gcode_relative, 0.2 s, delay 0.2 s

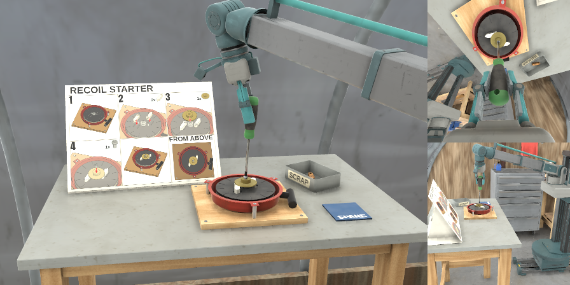R 851 468 1099, -5 -26 -97, 94 -34 4, 32. Camera -147 705 1341, 95 -14 -29, -15 -99 1

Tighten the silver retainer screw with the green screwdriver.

G91 G1 X3.1 Y1.9 Z-0.4 A-0.7 B1.6 C23.4 S0.4
